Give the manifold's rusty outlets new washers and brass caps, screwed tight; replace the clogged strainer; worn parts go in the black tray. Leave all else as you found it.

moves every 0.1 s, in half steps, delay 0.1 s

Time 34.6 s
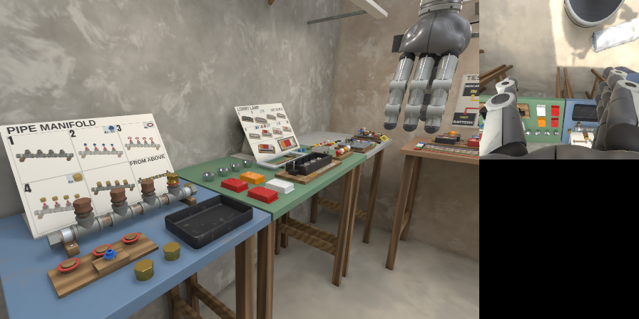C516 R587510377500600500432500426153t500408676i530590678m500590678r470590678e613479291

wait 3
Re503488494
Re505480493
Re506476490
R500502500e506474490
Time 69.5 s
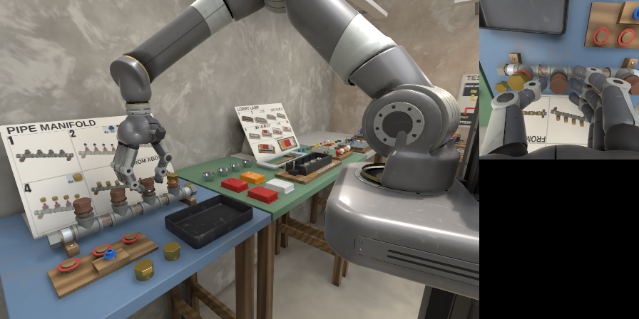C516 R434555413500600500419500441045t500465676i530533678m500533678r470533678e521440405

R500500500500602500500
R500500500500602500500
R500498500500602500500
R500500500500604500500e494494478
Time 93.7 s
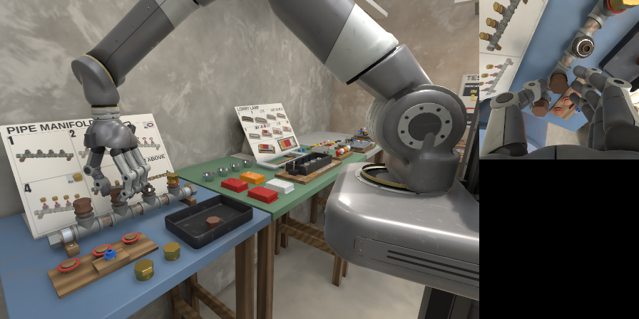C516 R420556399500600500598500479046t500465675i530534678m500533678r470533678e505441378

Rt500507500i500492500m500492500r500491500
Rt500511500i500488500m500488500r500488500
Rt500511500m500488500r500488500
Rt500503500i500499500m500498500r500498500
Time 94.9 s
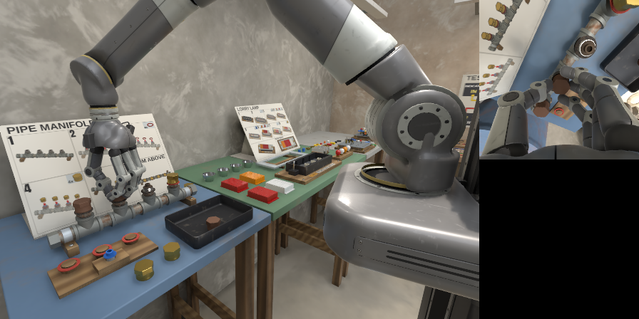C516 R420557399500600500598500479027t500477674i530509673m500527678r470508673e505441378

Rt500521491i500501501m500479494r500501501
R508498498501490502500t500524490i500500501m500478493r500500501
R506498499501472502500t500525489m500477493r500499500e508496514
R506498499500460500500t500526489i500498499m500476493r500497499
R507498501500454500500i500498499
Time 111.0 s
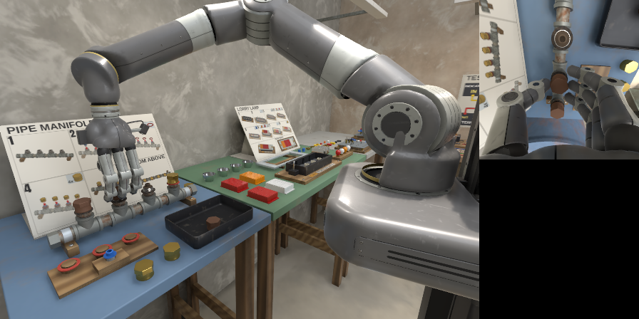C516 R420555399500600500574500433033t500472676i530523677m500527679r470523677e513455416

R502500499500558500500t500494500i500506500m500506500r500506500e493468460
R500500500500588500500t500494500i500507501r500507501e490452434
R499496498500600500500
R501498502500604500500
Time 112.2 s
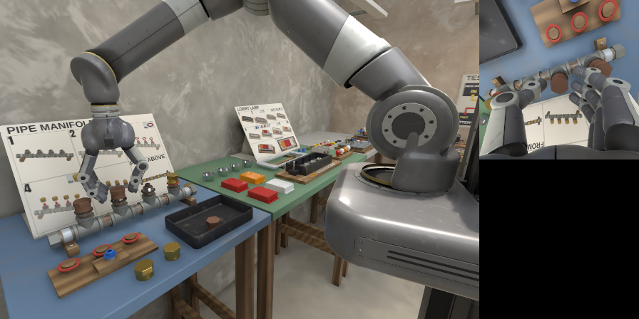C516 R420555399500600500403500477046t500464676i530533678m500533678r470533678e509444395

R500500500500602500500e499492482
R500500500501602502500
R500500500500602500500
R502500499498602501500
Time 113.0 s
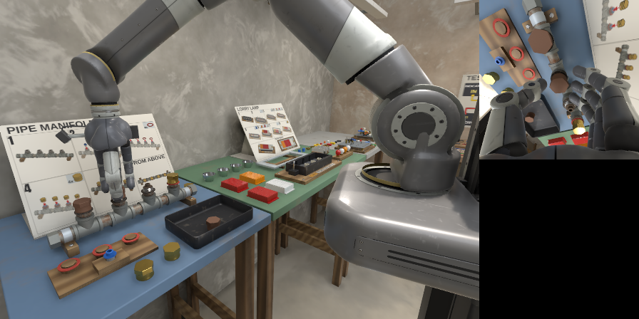C516 R421555399500600500479500598046t500464676i530533678m500533678r470533678e507441384

R500500500500606500500e496498477
R500498500500608500500
R500500500500608500500
R499500498500606500500t500506500i500495500m500494500r500495500
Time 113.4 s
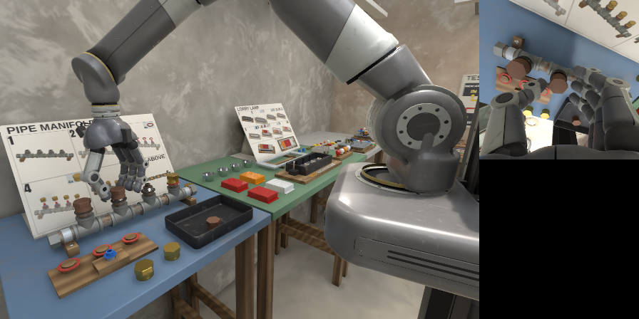C516 R420555399500600500549500587046t500464676i530533678m500533678r470533678e506441380

R500500500500606500500t500510500m500490500
R501500502502594499500t500506500i500495500r500495500
R502500499502554499500t500504500i500495500m500496500r500495500
Rt500501500i500498500m500499500r500498500
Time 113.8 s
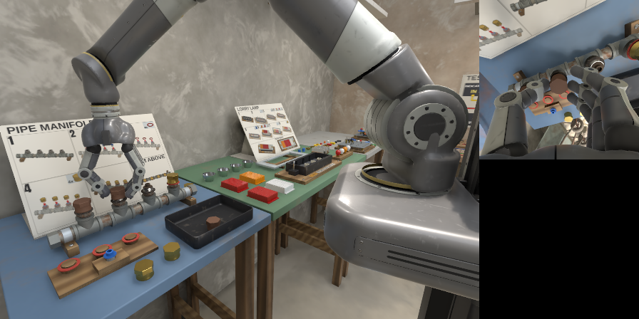C516 R420555399500600500595500531033t500470676i530528678m500526678r470528678e504441372

Rt500513496i500494498m500494498r500494498
Rt500523491i500489496m500488496r500490496
R501500502500486500500t500529487i500486495m500485495r500486495
R503498501500444500500t500525489i500490497r500490497
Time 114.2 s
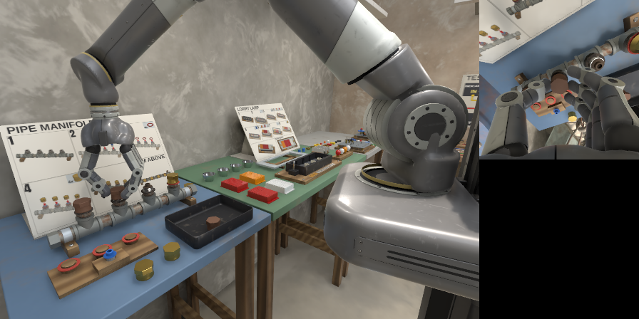C516 R420555398500600500594500534028t500475674i530517675m500527678r470518675e504441372

R504498502500406500500t500523491m500482495e510496534
R505498504500392500500t500519493i500499501m500482495r500499501
R506498506500390500500t500515495i500503501m500485496r500503501
R506498506498390501500t500512496i500504502m500487497r500504502
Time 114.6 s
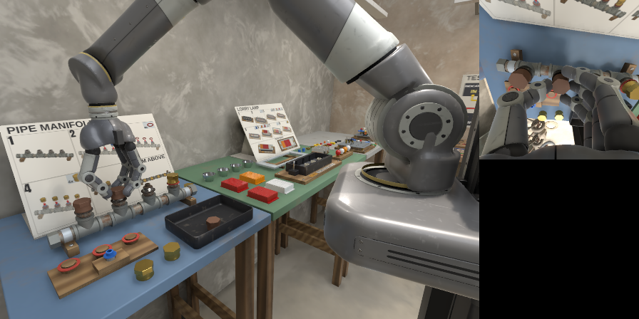C516 R420555398500600501554499584028t500476674i530513674m500528678r470513674e505441377

R503498505498390501500t500509498i500505502m500489498r500505502
R501498506500390500500t500507498i500505502m500490498r500505502
R501498506500390500500t500506498i500505501m500491498r500505501
R500500504500392500500t500505498i500504501m500493498r500504501
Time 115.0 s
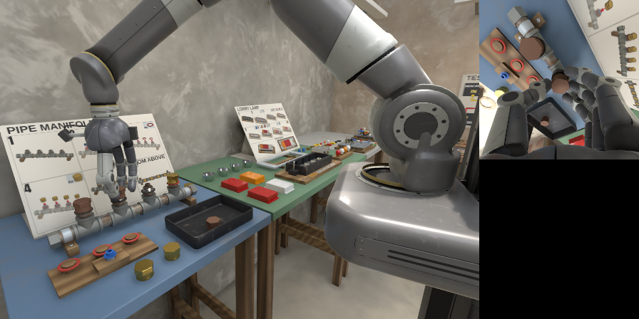C516 R421555398500600501474499597029t500475675i530518676m500527678r470518676e507440383

R500500504500394500500t500505499m500491498
R499500503500394500500t500507498e507508537
R499500503500394500500t500510497i500499500m500490498r500499500
R499500503500396500500m500490497
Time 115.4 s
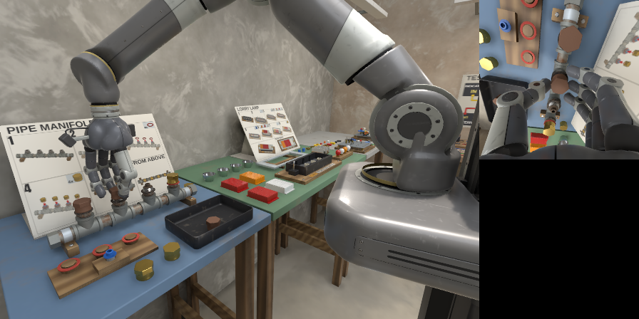C516 R421555399500600501408499539030t500474676i530521677m500526678r470521677e509442391

R498500501499396498500i500498499m500489497r500497499
R498500501499396498500
R498500501500396500500t500509498i500499500m500490498r500499500
R500500500500396500500t500508498r500501501
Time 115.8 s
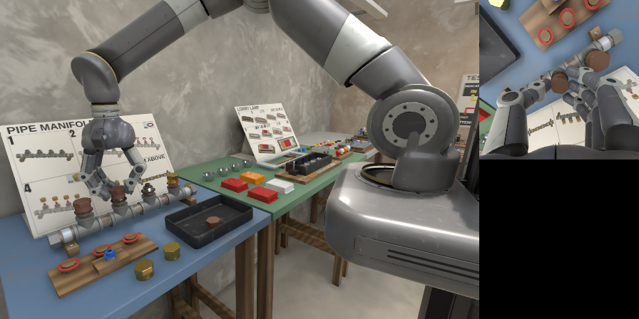C516 R421555399500600500404500471029t500474676i530519676m500526678r470519676e510443396

R499500498500398500500i500501501
R499500498500396500500t500505499i500502501m500492498r500502501
R499500498500396500500t500504499m500493498r500502500
R499500498500396500500t500502499i500503500m500494498r500503500e502516529
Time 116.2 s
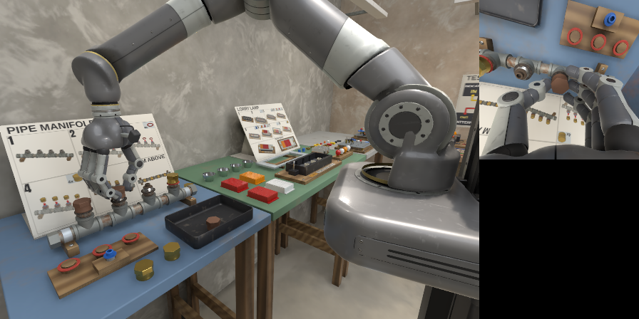C516 R420555399499600500463500407030t500474676i530521677m500527679r470521677e511446402

R502500499502398499500t500502499
R502500499502400499500i500502500
R502500499500402500500t500505498i500500501m500493498r500499500e503516526
R502502499499402498500t500510497i500497500m500492498r500497500e505536550
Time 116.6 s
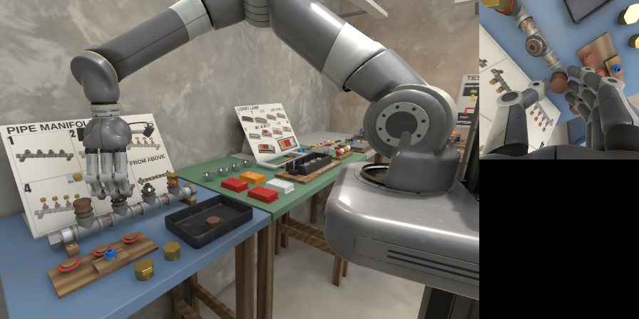C516 R420555399499600501529501404031t500472676i530523677m500526678r470523677e512448406

R500500500499408498500t500509497i500497499m500493498e507550565
R501500502500442500500t500503500i500499500m500498500r500500499e505538545
Rt500498500i500503500m500501500r500503500
R502500499500502500500t500496500i500505500m500502500r500505500
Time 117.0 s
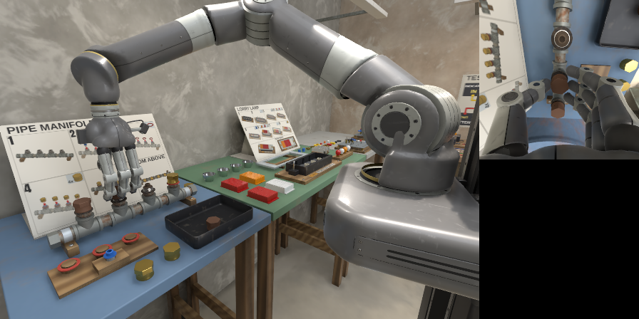C516 R420555399500600500575500433031t500472676i530521677m500527679r470521677e513456416

R502500499500516500500t500496500i500506500m500503500r500506501
R500502500500550500500t500495500i500506500m500505500r500506501e495470464
R500500500500584500500t500494500i500507501m500505500r500507501e490450434
R499496498500600500500t500496500i500506501r500506501
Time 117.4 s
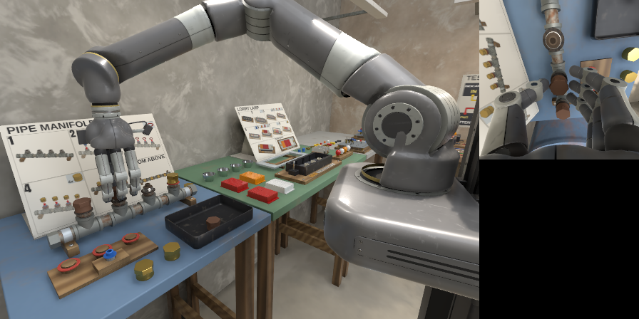C516 R421555399500600500554500416039t500468676i530527677m500530679r470527678e513453413

R500496500500604500500
R500500504500602500500
R500500500500602500500
R501500497500602500500i500501500r500501500
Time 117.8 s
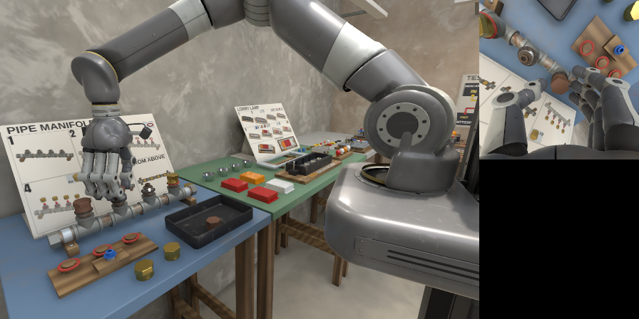C516 R420555399500600500469500405045t500465676i530532678m500533679r470532678e511447403

R501498502500602500500
R501500502500602500500
R500500500500602500500
R500500500500602500500
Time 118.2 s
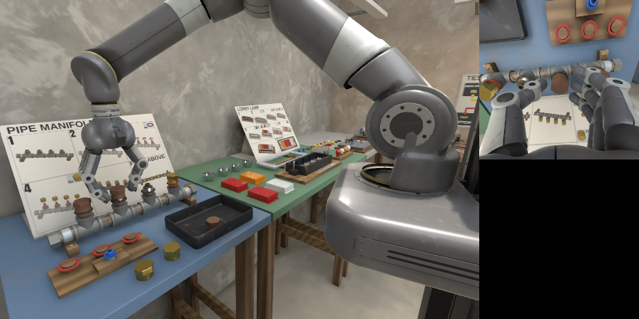C516 R421555399500600500411500455045t500465676i530533678m500533679r470533678e510444397

R500498500500602500500
R500498500500602500500
R500500500500602500500
R500502500500602500500e496494481
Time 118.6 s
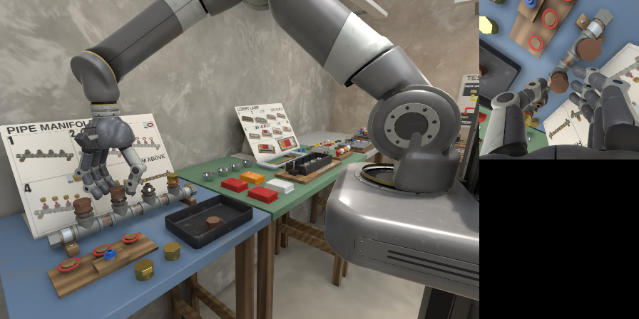C516 R420555399500600500405500532045t500465676i530533678m500533679r470533678e509442391

R500500500501602502500
R502498499501602502500
R502498499500604500500
R500500500500606500500
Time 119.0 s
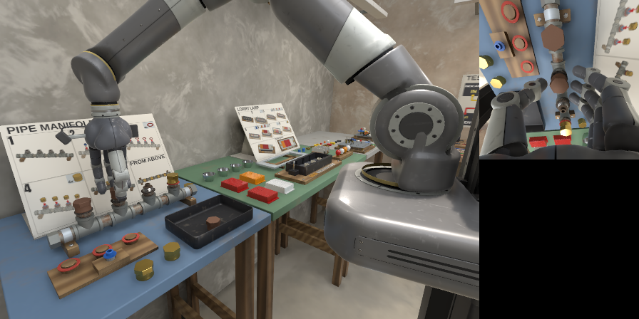C516 R421555399500600500447500585045t500465676i530533678m500533679r470533678e508441388

R498502501500606500500
R500500500500606500500
R500498500500606500500
R500500500500608500500e496498477
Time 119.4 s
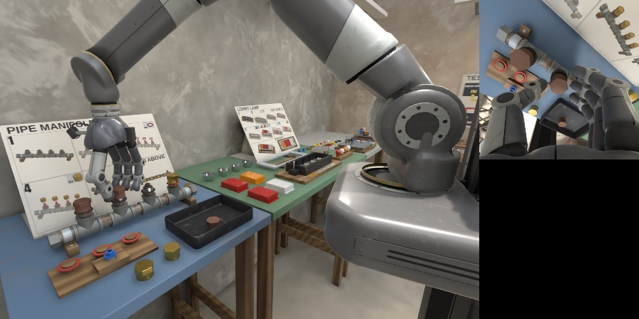C516 R420555399500600500535500594045t500465676i530533678m500533679r470533678e506440379

R500500500500608500500t500506500i500495500m500494500r500494500
R501500502500606500500
R500500500500598500500i500495500m500494500
R500500500500562500500t500501500i500495500m500494500r500494500
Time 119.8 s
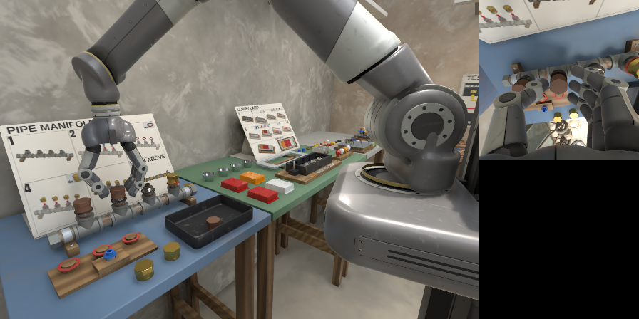C516 R420555399500600500588500547036t500469676i530529678m500528679r470528678e505440375

Rt500502500i500499500m500498500r500499500
R501500502502502499500t500512496i500494498m500493498r500494498
Rt500522492i500490497m500489496r500490497
Rt500524490i500489496m500487495r500489496
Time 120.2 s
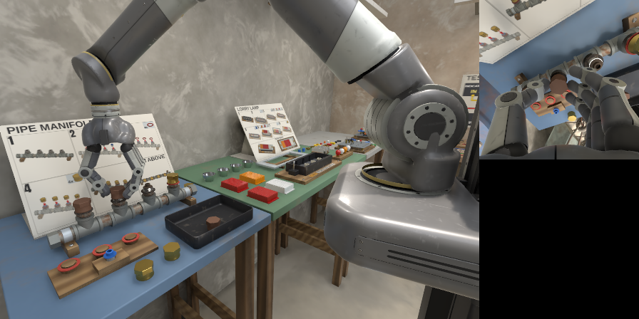C516 R420555399500600500595500530029t500473675i530522677m500526678r470522677e504440373

R502498499500492500500t500523491i500491497m500485495r500490497
R504498500500454500500t500520493i500495499r500495499
R505498502500412500500t500515495i500500501m500485496r500500501
R505498502500392500500t500512496i500503501m500488497r500503501
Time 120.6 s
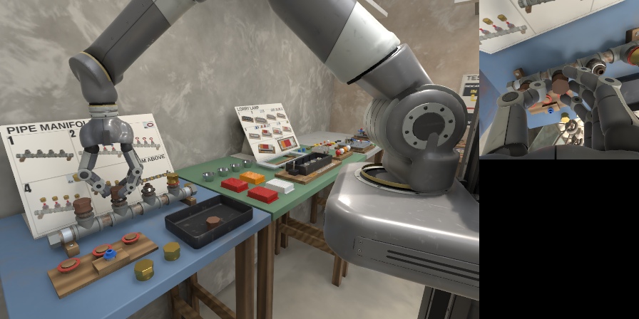C516 R420555399500600500585500552028t500476675i530514674m500527678r470513674e504441374

R505498502498390501500t500509498i500505502m500490498r500505502
R505498504498390501500t500505499i500506502m500492498r500506502e513498539
R505498504500390500500t500503500i500505502m500493499r500505502
R504498502500392500500t500503499i500504501r500504501
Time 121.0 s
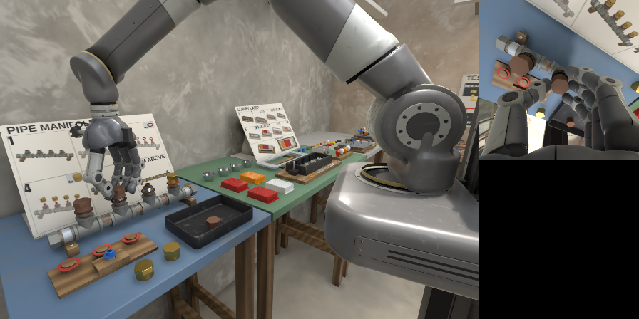C516 R420555398500600500509500600030t500474676i530520677m500527679r470519677e507440382

R502500503500394500500t500503499i500503501m500495499
R502500503500394500500t500502499r500502500
R502500503500394500500r500502500
R501500502500396500500t500504499m500493498r500501500
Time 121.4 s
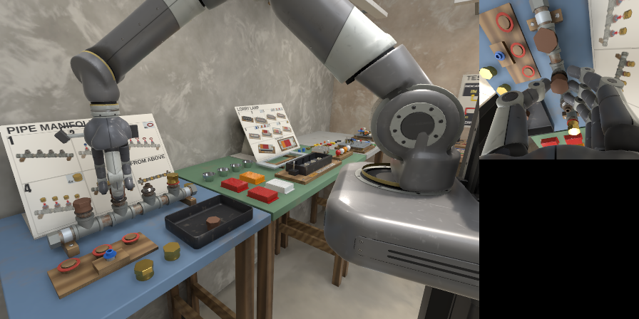C516 R420555399499600500442499582031t500473676i530523678m500527679r470521677e508441386

R501500502500396500500t500506498i500499500r500499500e507508533
R501500502500396500500t500508497i500498499m500492497r500498499
R501500502500398500500
R499498503502396499500t500508498m500491498r500498500
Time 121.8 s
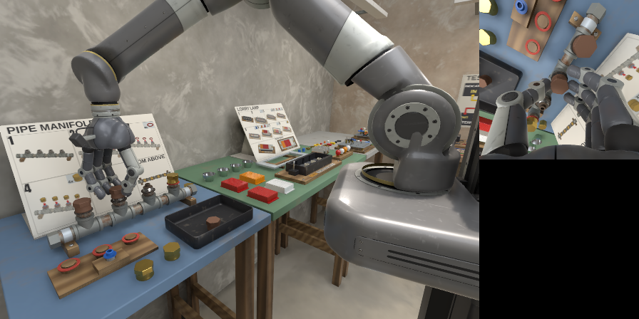C516 R421555399499600500400499506030t500474675i530522677m500526678r470521677e510442394

R499498503502396499500t500509498i500498500m500490498r500498500
R498498501500396500500t500511497i500497500m500488497r500497500
R498498501500398500500t500510497i500498500m500489497
R498500501500398500500t500508498m500491498r500499500e503514530
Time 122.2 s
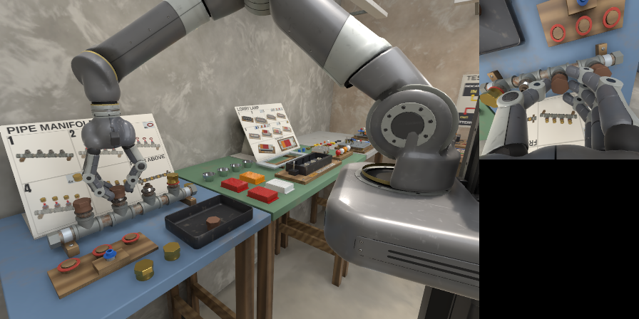C516 R421555399499600500419500441029t500474676i530520677m500527679r470519677e510444397

R499500498500396500500t500505498i500502500m500492498r500502500
R499498498500396500500t500503499m500493498
R499500498502398499500t500502500i500504501m500494499r500504501
R500500500502400499500
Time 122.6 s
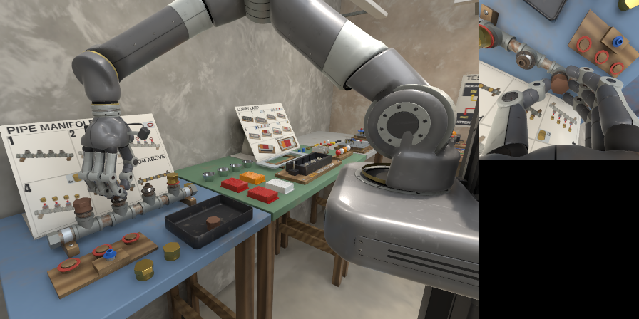C516 R420555399499600500495500400030t500473676i530521677m500526679r470520677e512447404

R500500500500400500500t500504499i500501501m500492498r500501501
R500500500499400498500e504530544
R502502499499402498500t500504499m500495498e507552569
R500500500500432500500t500502500m500498500e508544555
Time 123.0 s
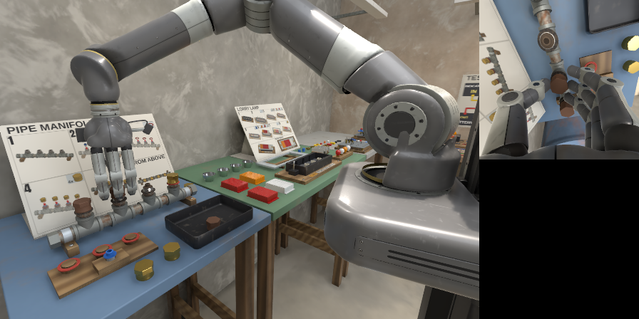C516 R420555399500600500565500424030t500473676i530522678m500526679r470521678e513453414

R500500500500470500500t500499500i500501500m500501500r500501500
R502500499500496500500t500498500i500502500m500502500r500502500
R502500499500510500500t500497500i500504500m500503500r500504500
R502502499500540500500t500496500i500505500m500504500r500505500e497478474
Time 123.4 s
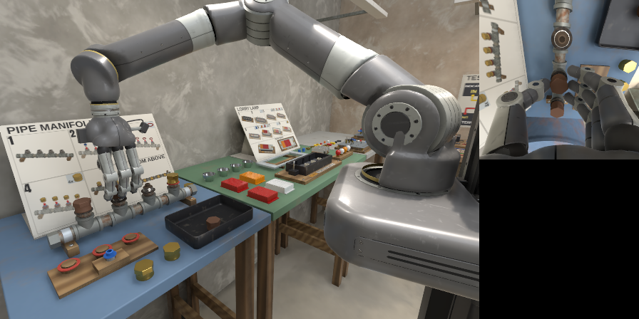C516 R421554399500600500573500431034t500471677i530524678m500528679r470523678e513456416

R499502498500576500500t500493500i500508500m500507500r500509500e490454439
R499498498500598500500t500495499i500507500m500505499r500508500
R498496501500604500500m500503499
R500500504500602500500i500503500m500500499r500503500
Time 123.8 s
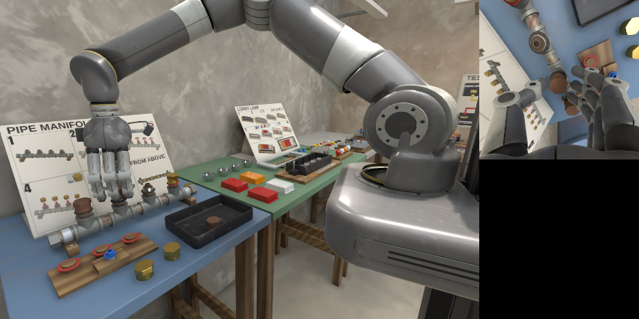C516 R420555398500600500523500403045t500465676i530531678m500533679r470531678e512449408

R500500500500602500500
R501500497500602500500
R502498499500602500500
R501500502500602500500
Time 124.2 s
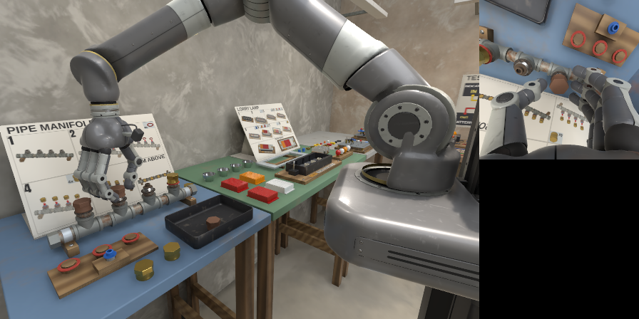C516 R420555399500600500447500415045t500465676i530533678m500533678r470533678e511446402

R500500500500602500500
R499500498500602500500
R500500500500602500500
R501500502500602500500
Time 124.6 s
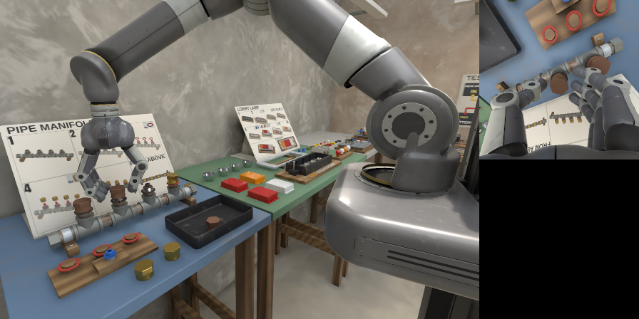C516 R420555399500600500401500487045t500465676i530533678m500533678r470533678e509443395

R502498499500602500500
R502500499501602502500
R500500500501602502500
R500500500500602500500
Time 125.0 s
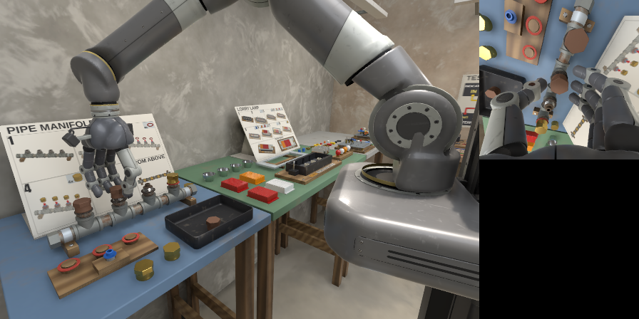C516 R421555399500600500415500553045t500465676i530533678m500533678r470533678e509442391

R500500500500604500500e495496480
R500500500500606500500
R500500500500606500500
R500500500500606500500
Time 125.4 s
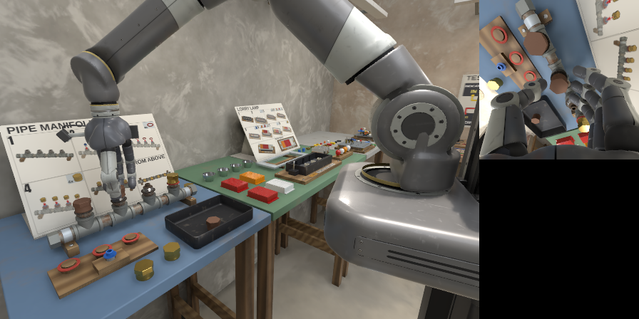C516 R420555399500600500489500599045t500465676i530533678m500533678r470533678e507441384

R500500500501606502500
R500500500501608502500
R500500500500608500500t500502500i500498500m500498500r500498500
R500500500500606500500t500505500i500495500m500495500r500495500
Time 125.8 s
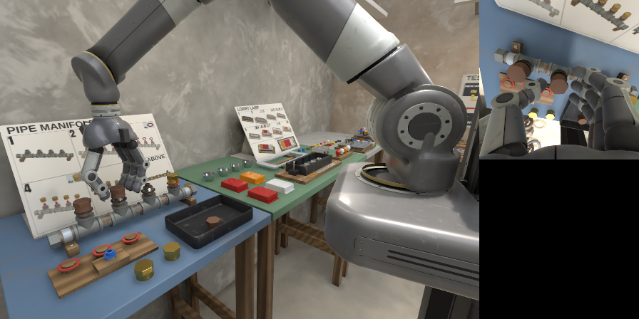C516 R420555399500600500566500575045t500465676i530533678m500533678r470532678e505440377

R500500500500604500500e495500475
R502498499500574500500t500505500i500495500m500495500r500496500
R500500500500532500500t500505500i500495500m500495500r500496500
Rt500504500i500495500m500495500r500496500
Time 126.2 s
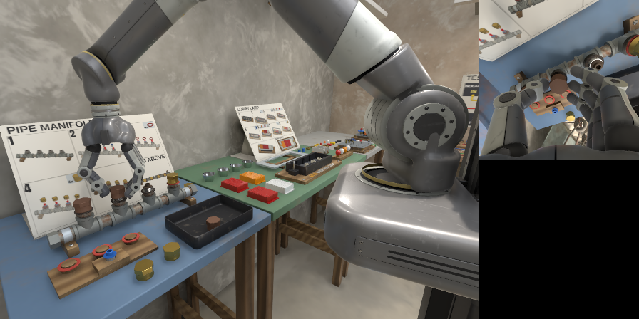C516 R420555399500600500595500531035t500470676i530528678m500528678r470528678e505440373

Rt500501500i500499500m500499500r500499500
R501500502500496500500t500510497i500496499m500495499r500496499
R501500502500466500500t500519493i500492497m500490497r500492497
R501500502500422500500t500521492i500491497m500489496r500491497
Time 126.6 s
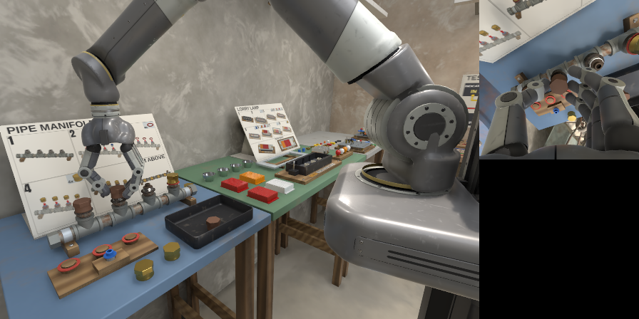C516 R420555399500600500594500534031t500472675i530524678m500526678r470524677e504440373

R503498501500398500500t500518494i500493498m500488497r500493498
R504498502500392500500t500515495i500497500r500497500
R504498502500390500500t500512496i500500501m500488497r500500501
R503498505500390500500e511500535
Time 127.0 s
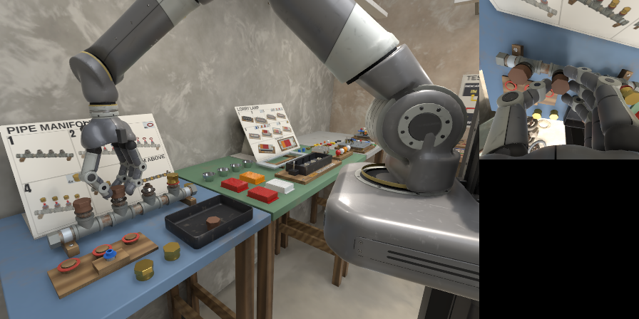C516 R420555398500600500535500594029t500475675i530516676m500527678r470517675e506440379

R503498505500392500500t500511497
R503498505500392500500i500501500
R500498504500394500500t500511497m500489497r500501500
R500500504498396501500
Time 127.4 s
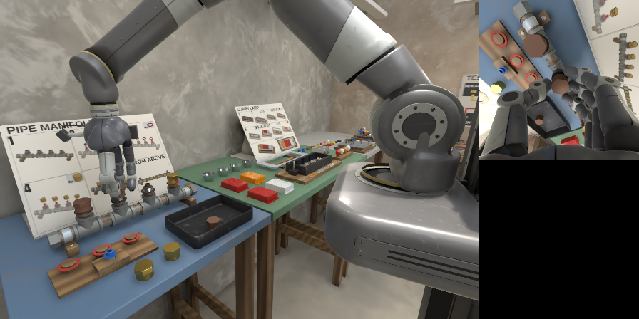C516 R421555398500600501465499594029t500475675i530517676m500527678r470517676e507441384

R500500504498396501500
R499500503500396500500
R498500504500396500500e507510533
R498498504500394500500
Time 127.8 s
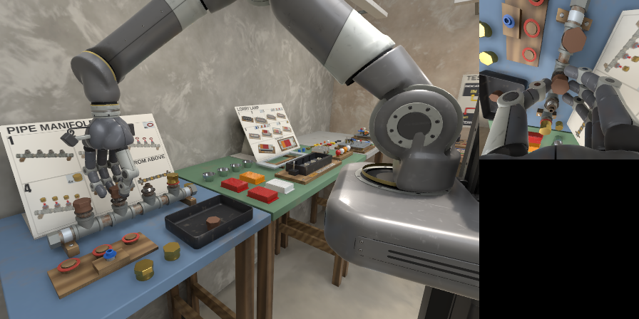C516 R421555399500600500405500532029t500475675i530517676m500527678r470518676e509442392

R498498501500394500500
R498500501500396500500
R498500501500396500500
R497500499500394500500
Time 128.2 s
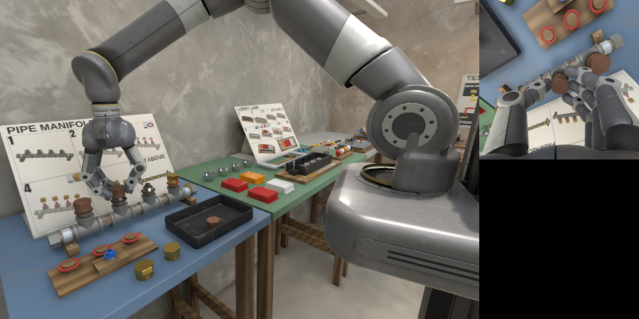C516 R421555399500600500411500455029t500475675i530517676m500527678r470518676e510444397

R497500499500396500500t500512496i500499500m500487497r500498500
R499500498500396500500
R499500498500396500500e502514529
R499500498500396500500
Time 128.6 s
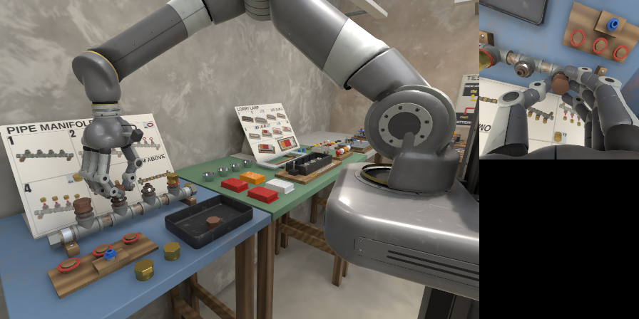C516 R421555399499600500461500408029t500475675i530517676m500527679r470517676e511445401

R501500497500398500500
R500500496502400499500i500499500m500486496
R502500496502398499500e504530544
R502500496499394498500e508556576
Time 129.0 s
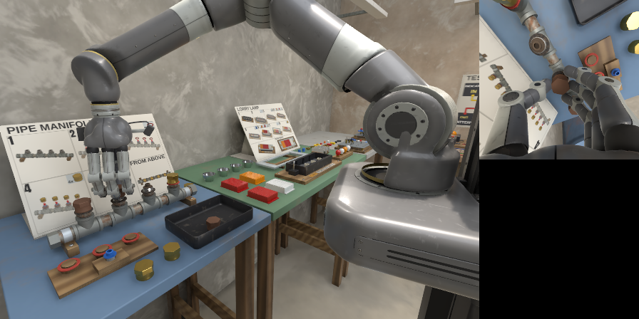C516 R420555399500600501546501411029t500475676i530516676m500527679r470516676e512450410

R503492498499422498500e510548561
R502482499500466500500e508518526
R502472496
R501472497500500500500
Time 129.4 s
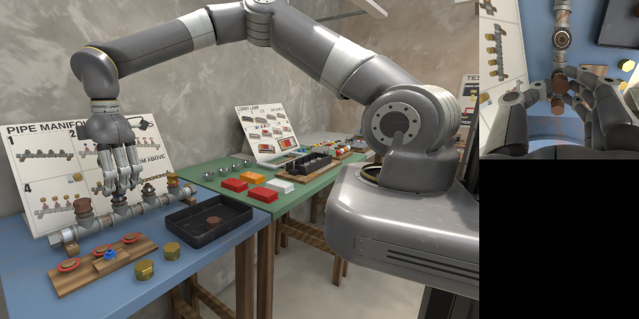C516 R420552399500600500574500433029t500476675i530516676m500528679r470516676e514456417

R500480500
Rm500484496r500499500
R500498500
hold
